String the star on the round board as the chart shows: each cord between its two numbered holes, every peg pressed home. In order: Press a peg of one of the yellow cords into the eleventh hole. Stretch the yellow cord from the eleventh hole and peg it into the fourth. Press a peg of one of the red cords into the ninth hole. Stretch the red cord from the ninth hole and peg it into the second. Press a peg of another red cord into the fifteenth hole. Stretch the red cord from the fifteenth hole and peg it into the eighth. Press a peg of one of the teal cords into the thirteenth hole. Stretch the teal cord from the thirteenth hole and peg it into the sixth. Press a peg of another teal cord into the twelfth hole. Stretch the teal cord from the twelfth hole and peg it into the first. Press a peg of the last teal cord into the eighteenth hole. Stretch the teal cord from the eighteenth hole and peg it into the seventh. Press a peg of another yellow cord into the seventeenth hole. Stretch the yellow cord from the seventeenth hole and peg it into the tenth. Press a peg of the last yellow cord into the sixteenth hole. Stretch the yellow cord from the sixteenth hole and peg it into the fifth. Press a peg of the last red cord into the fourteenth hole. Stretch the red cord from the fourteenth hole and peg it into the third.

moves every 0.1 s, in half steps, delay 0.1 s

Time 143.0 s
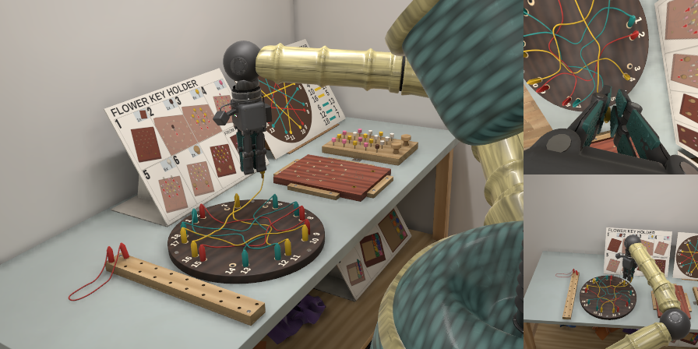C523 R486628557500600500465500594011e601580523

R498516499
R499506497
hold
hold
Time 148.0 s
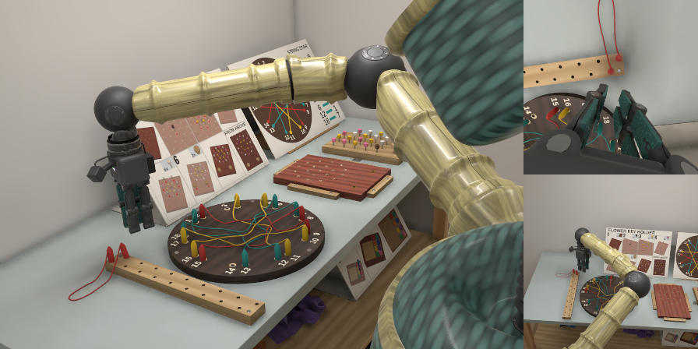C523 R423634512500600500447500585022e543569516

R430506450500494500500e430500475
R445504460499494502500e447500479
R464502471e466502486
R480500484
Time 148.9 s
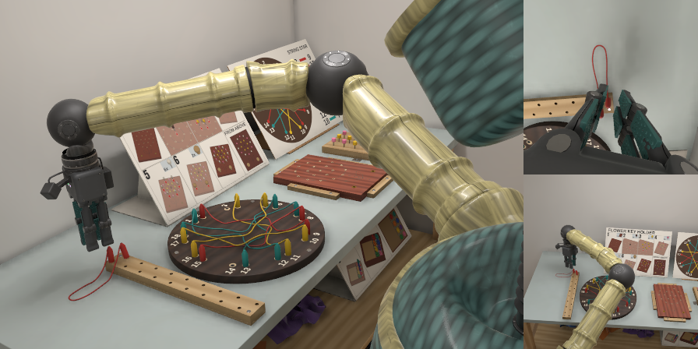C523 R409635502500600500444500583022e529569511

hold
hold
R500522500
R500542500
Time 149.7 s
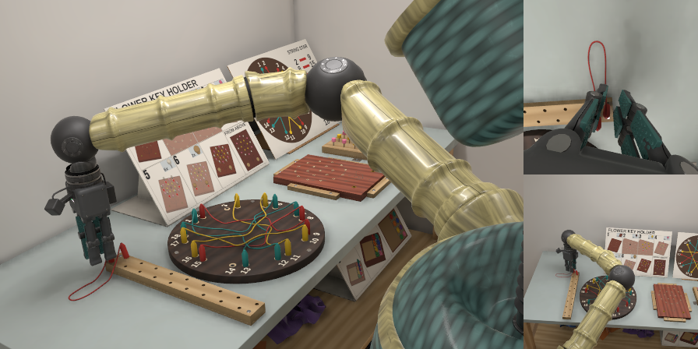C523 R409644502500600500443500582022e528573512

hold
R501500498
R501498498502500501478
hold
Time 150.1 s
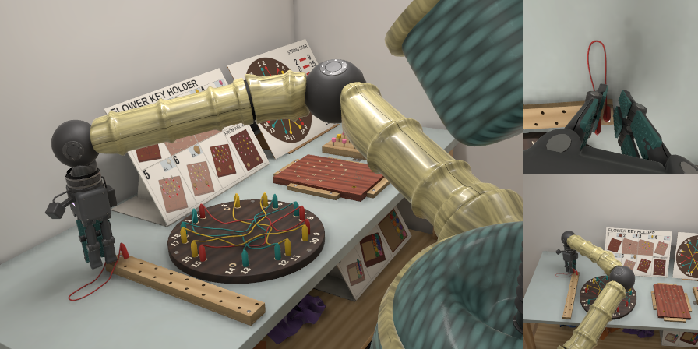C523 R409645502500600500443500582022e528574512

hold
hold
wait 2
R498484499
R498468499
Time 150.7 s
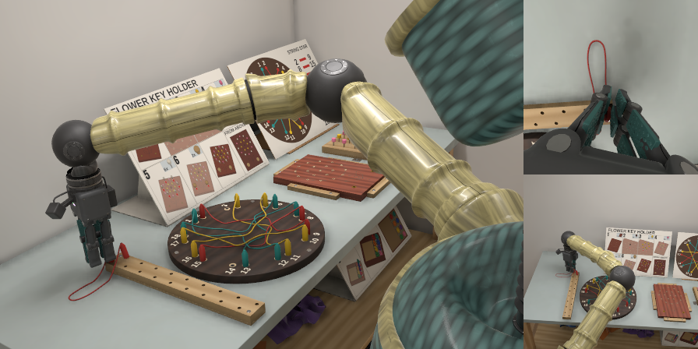C523 R409645502500600501443499582010e528573512

R501446498
R507432497e509476494
R528430495e529476503
R556442492e554474513
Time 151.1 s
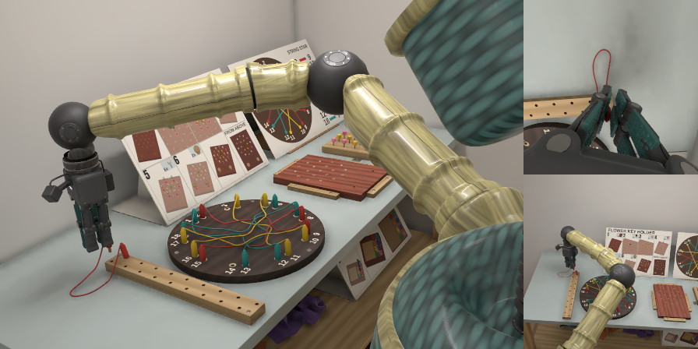C523 R410633502499600501443499582010e532567511

R580464489e576480520
R592488485e587492525
R596506483e589500526
R598510484e590504524
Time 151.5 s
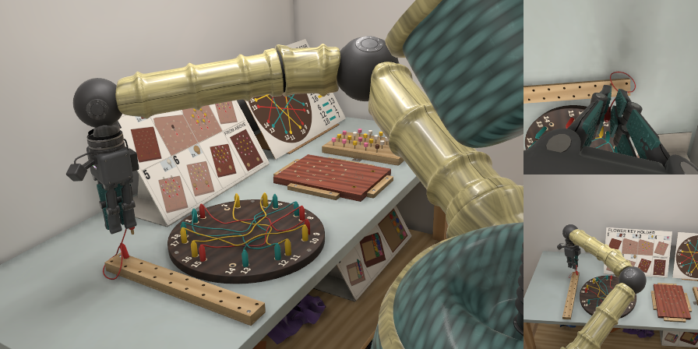C523 R428627499499600501443498582010e550565516

R598512484e589508522
R598512484e589512519
R598512484e588514516
R598512484e588518513
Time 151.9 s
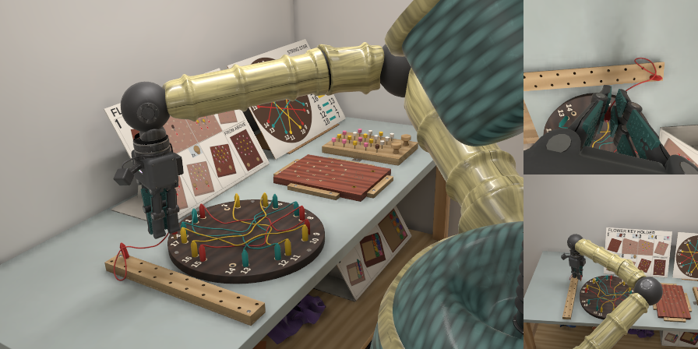C523 R447629496499600501443498582010e565566520

R588510485e583518510
R577510487e570518507
R556508489
R534506492
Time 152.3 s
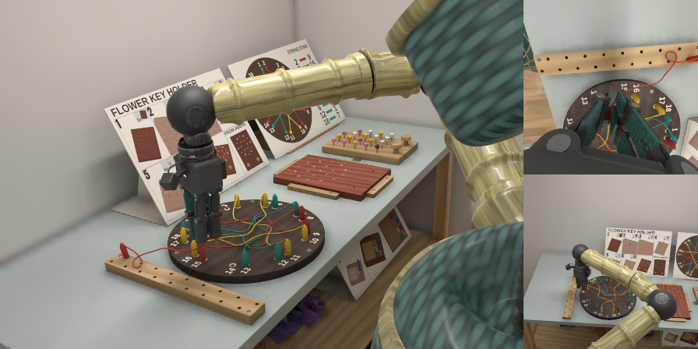C523 R467631493499600501443499582010e586570522

R517504497
R506500499
hold
hold
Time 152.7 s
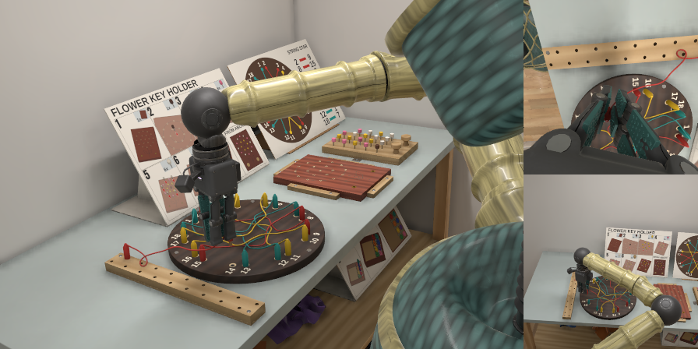C523 R471632493500600501443499582010e587571522

R501500498
hold
hold
hold
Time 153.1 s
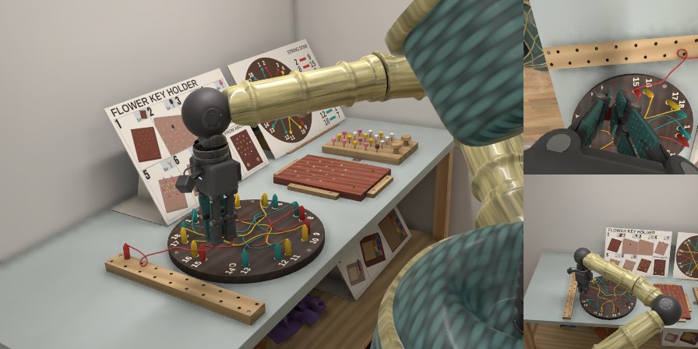C523 R471632493500600501443499582010e588571522

R498514499
R498530499
R498538499
R500538500
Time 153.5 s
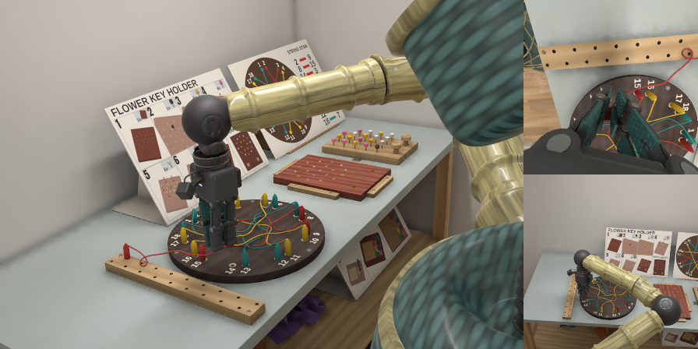C523 R471637493500600501443499582010e587572522

R501532498e498518506
R501524498
R500520500
R498520499
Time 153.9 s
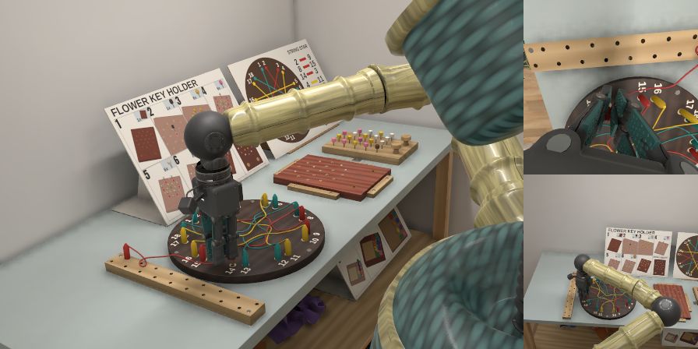C523 R471643493500600500443500582011e587575523

R498518499
R498520499
R500520500
R500520500497500501500
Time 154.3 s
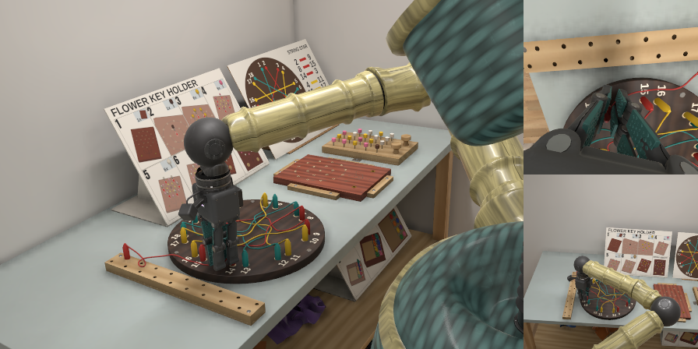C523 R471645492500600501443499582011e586575523

hold
hold
R500506500
R500500500
R500498500
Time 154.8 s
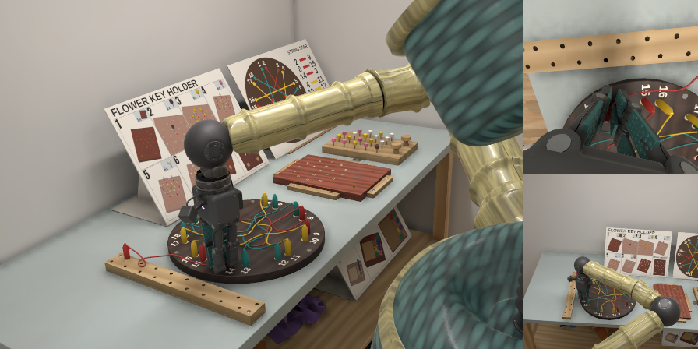C523 R471646492500600500443500582011e586576524

hold
hold
R500498500500500500512
hold
hold
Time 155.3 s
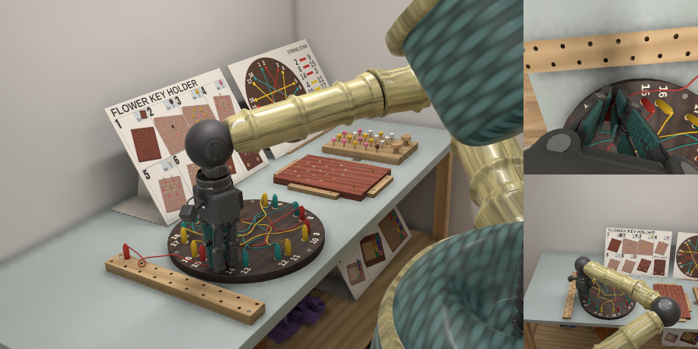C523 R471646493500600499443500582012e586576524

hold
R499486497
R499462497
R487442501e492482494
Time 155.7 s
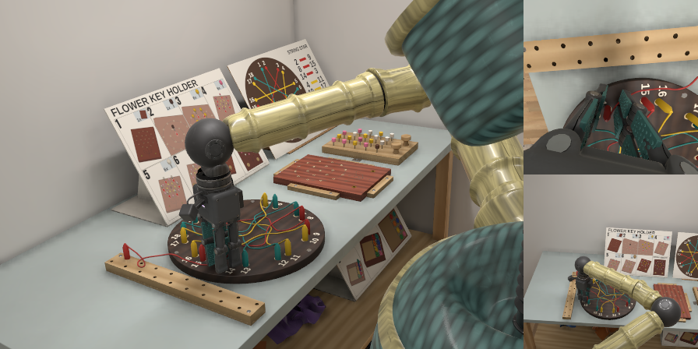C523 R471644493500600499443500582023e587574523

R464432507e471476493
R436448512500496500500e443472491
R411476517e419476491
R397498520500496500500e403484490
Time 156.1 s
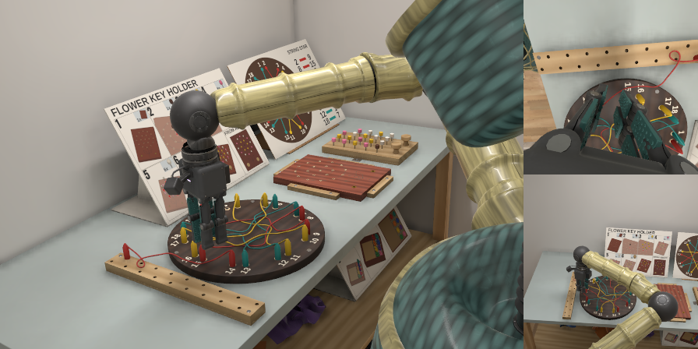C523 R461632495500600499442500581023e575569521

R395510523502494501500e401492489
R395512523502494501500e402498487
R395512523502496501500e402502484
R399512521502496501500e407504481
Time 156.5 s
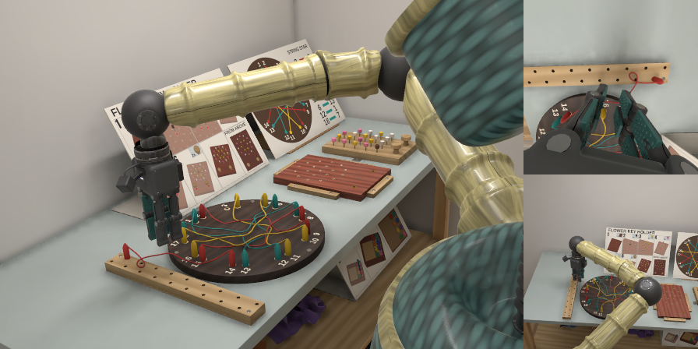C523 R441633499500600499439501579023e559568519

R407510519502496501500e417508480
R425508515
R447506510501498503500
R471504507
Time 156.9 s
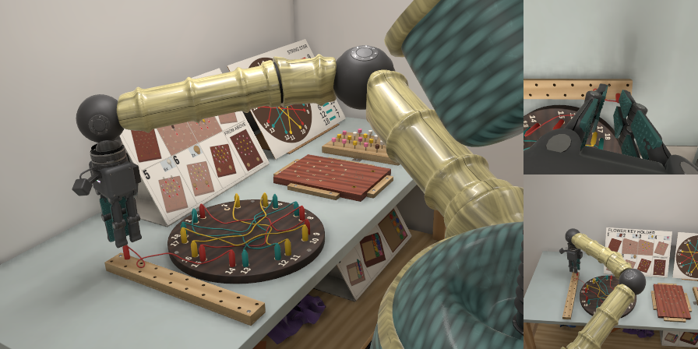C523 R419635503501600499437501578023e538569514

R488500504
R497500501502500501500
hold
R500500500
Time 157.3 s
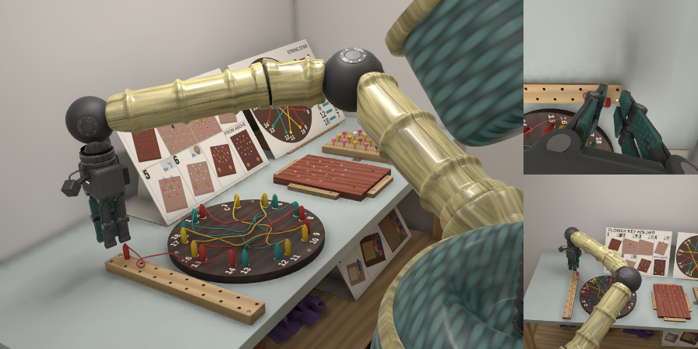C523 R417635504500600500437500577023e536569514

hold
hold
hold
R501522498
R500542500e500520507
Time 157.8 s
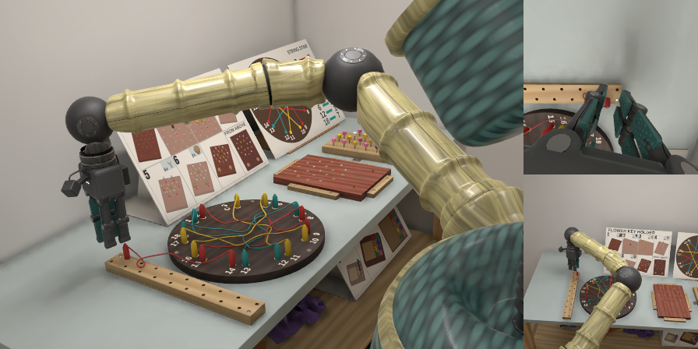C523 R417636504500600500437500577023e536569514

R502542501e497522508
R500532500e499514504
R499518497e499506502
R499510497e499506502
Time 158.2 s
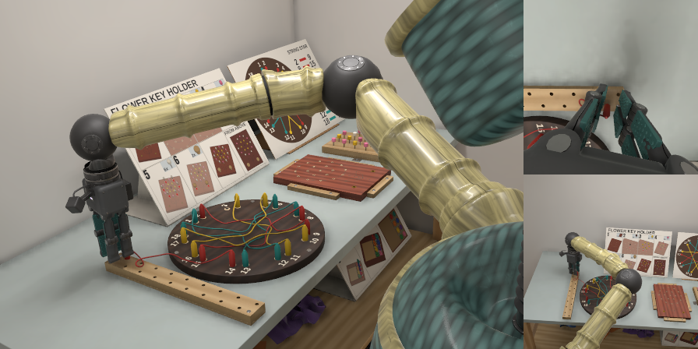C523 R417644504500600500437500577023e536573515

R500506500
hold
hold
R499498497500498500477
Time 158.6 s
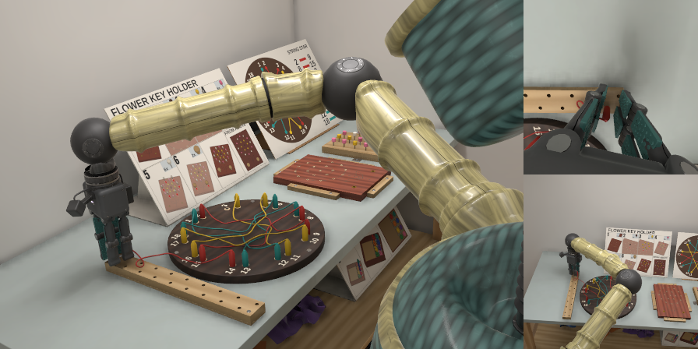C523 R417645504500600500437500577023e536574515

hold
hold
hold
hold
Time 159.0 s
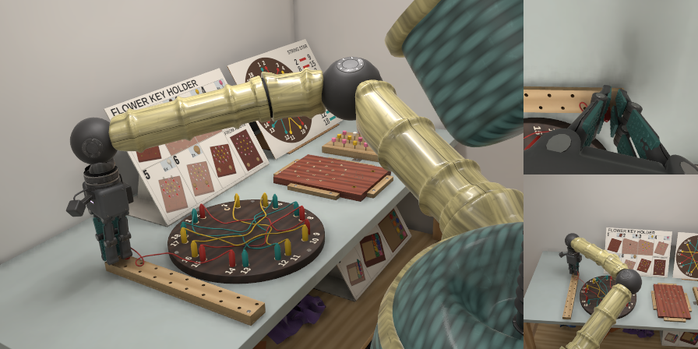C523 R417645504500600500436500577011e536574515

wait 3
R500484500
R500466500
R500442500
R500424500e504472491
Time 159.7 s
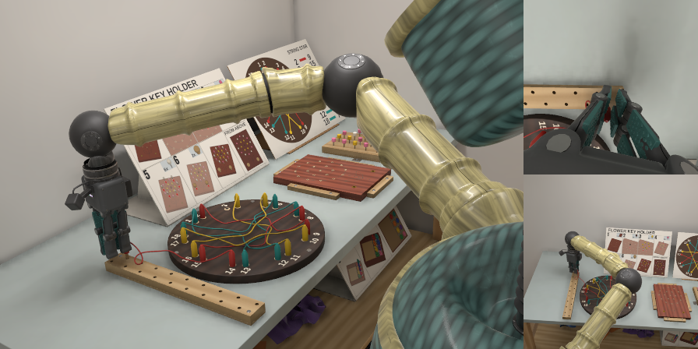C523 R417640504500600500436500577011e536572515

R501410498e507470490
R503402502e506464487
R509398508e509462487
R518402517e515464488
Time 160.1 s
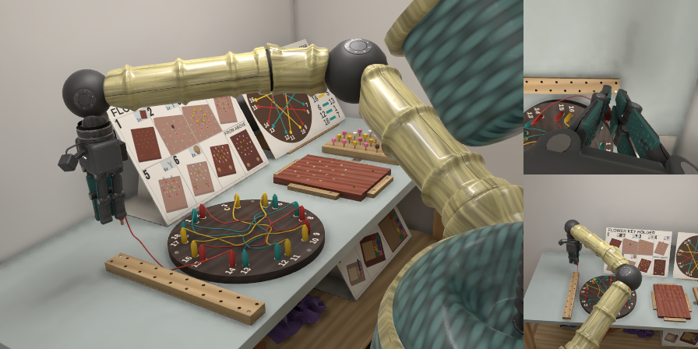C523 R418620505500600500436500577011e538565512

R532412531e527472496
R543424544e538478501
R555442554e549486509
R565458561e558496515
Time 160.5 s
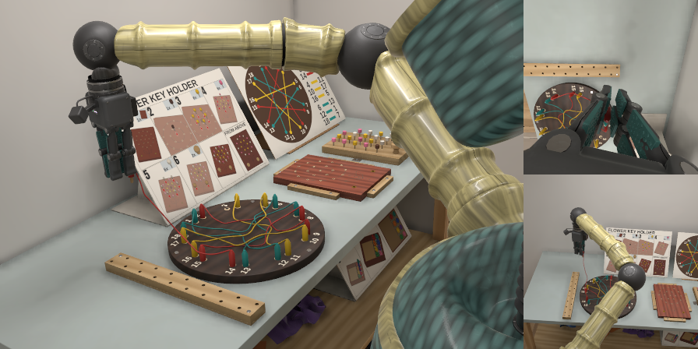C523 R427601514499600500436500577011e547558512

R572476565e563504518
R572490568e564510519
R574502569e564516519
R572512568e564520519
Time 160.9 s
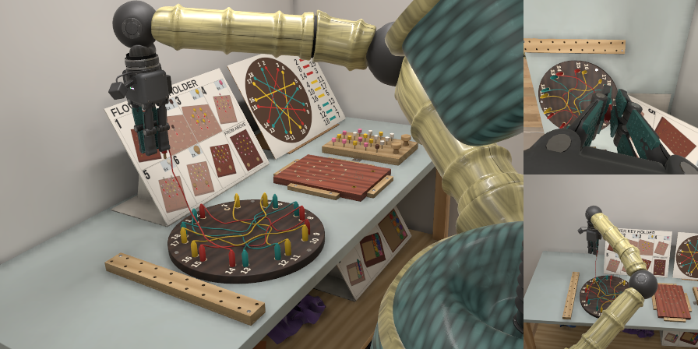C523 R443598529500600500436500577011e561560516

R572522565e563526518
R568532563e561528517
R561548560e554534517
R553560557e544536517
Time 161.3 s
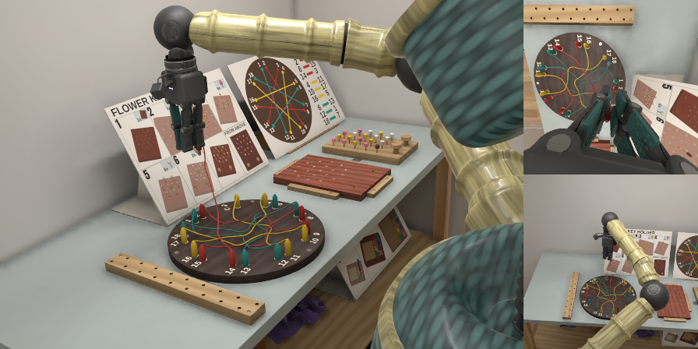C523 R458605544500600500436500577011e574566520

R539574553e533538515
R526580547e523536513
R515582534e514534512
R507574519e510530510
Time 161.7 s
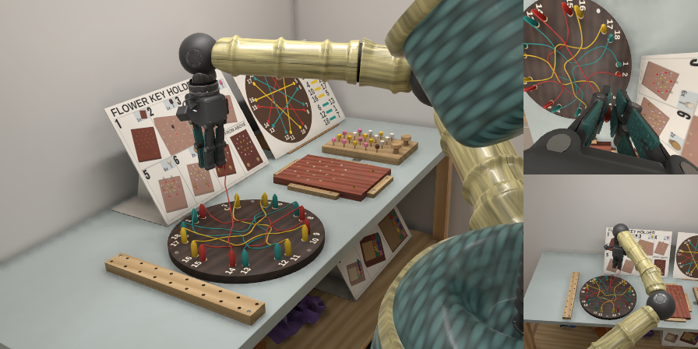C523 R464623554500600500436500577011e580574523

R503556507
R502534501
R501516498
R499506497
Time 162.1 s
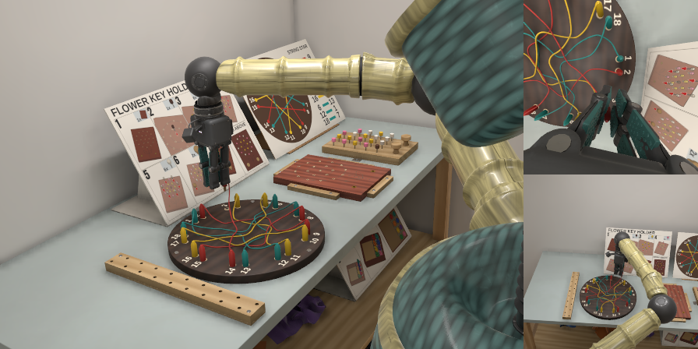C523 R465632555500600500436500577011e581578524

hold
hold
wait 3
R500514500
R499530502
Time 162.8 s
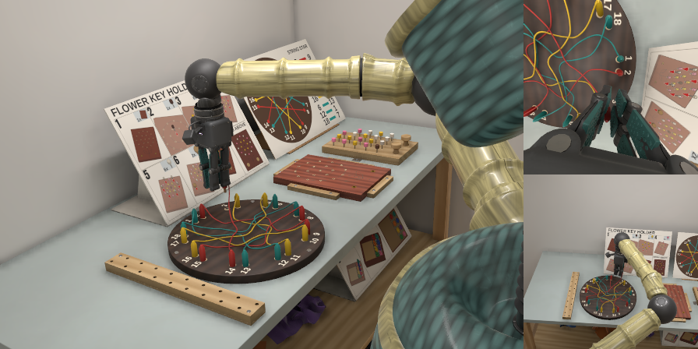C523 R464632555500600500436500577011e581578524

R499538502
R500536500500502500500
R499528497
R499522497e502514504
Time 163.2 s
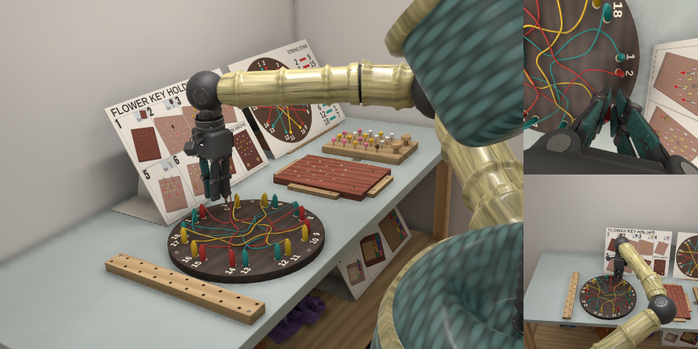C523 R464640556500600500437500577011e581580525

R499520497
R501520498
R500520500
R500522500
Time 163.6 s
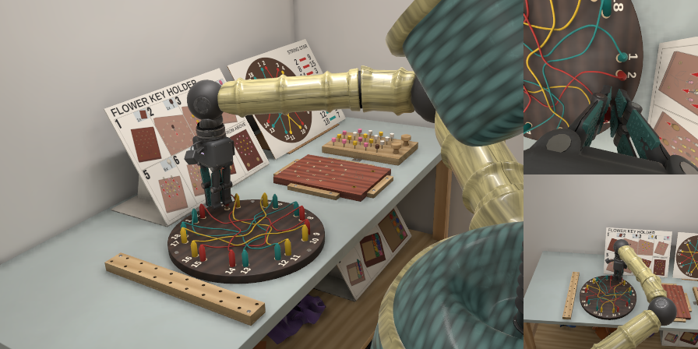C523 R464644556500600500437500577011e581582526

R500520500
R500522500
hold
hold
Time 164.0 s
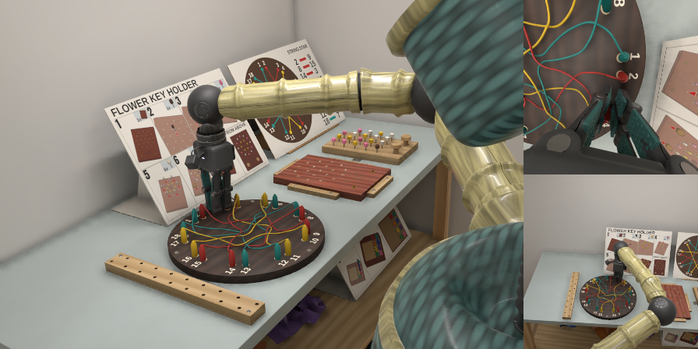C523 R464646556500600500437500577011e581582526

R500506500
R500500500
hold
hold
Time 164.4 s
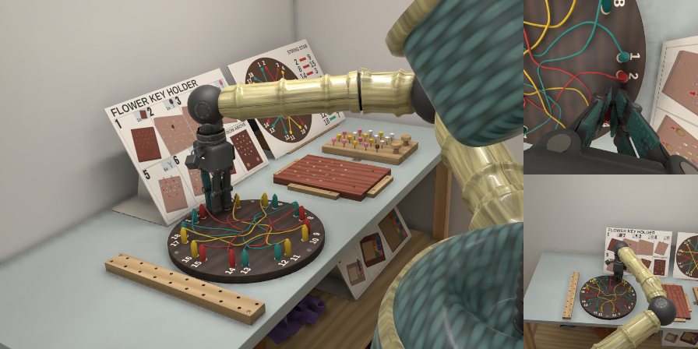C523 R464646556500600500437500577011e581582526

R500500500500500500512
hold
hold
hold
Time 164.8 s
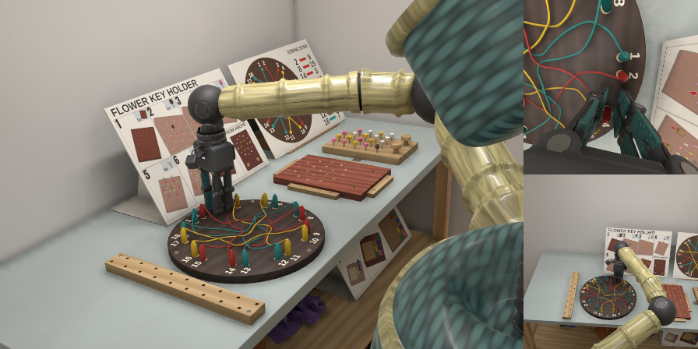C523 R464646556500600500437500577023e581582526

R499486497
R498468499
R498446499e498484496
R498426496e499482494
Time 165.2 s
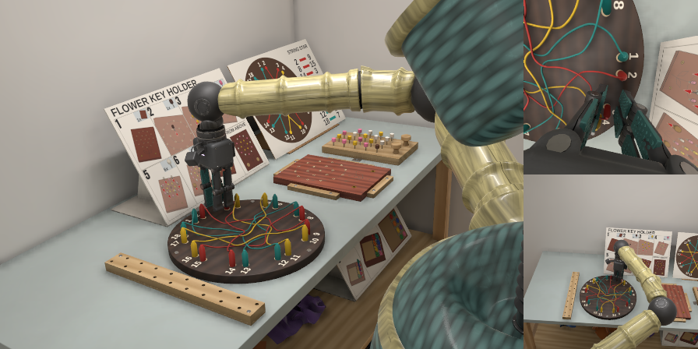C523 R464642556500600500437500577023e581580525

R496416488e496472492
R495414475e494468491
R490416462e492466490
R487426448e492468490
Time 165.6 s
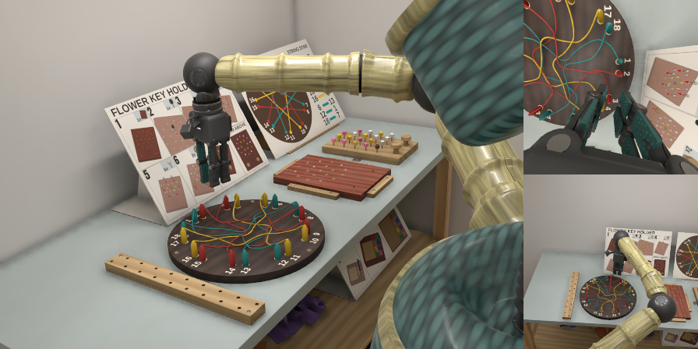C523 R464626553500600500437500577023e580576524

R484436441e492472490
R486450442
R488462453
R492474466
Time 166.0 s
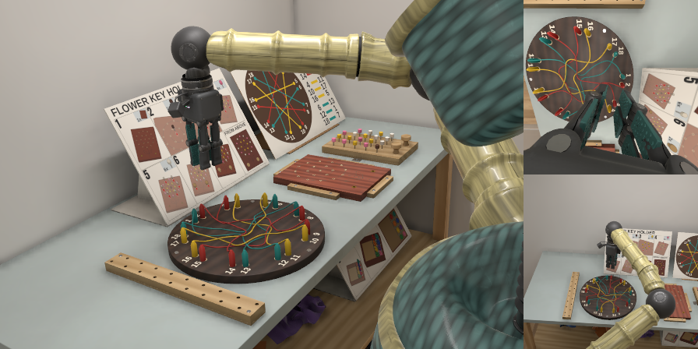C523 R461612542500600500437500577023e579569522

R495484479
hold
hold
hold
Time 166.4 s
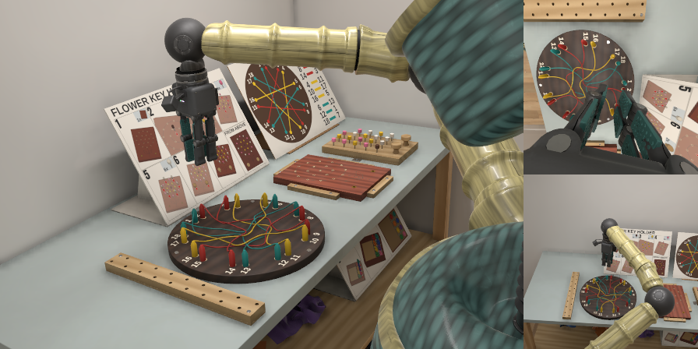C523 R460608537500600500437500577023e578567521

hold
hold
hold
hold
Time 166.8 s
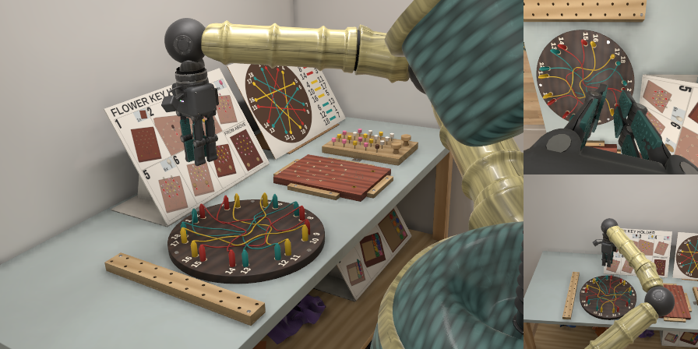C523 R460608537500600500437500577023e578567521

hold
hold
hold
hold
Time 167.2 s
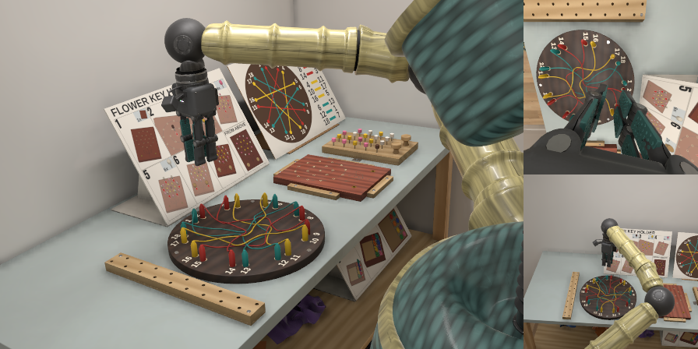C523 R460608537500600500437500577023e578567521

done
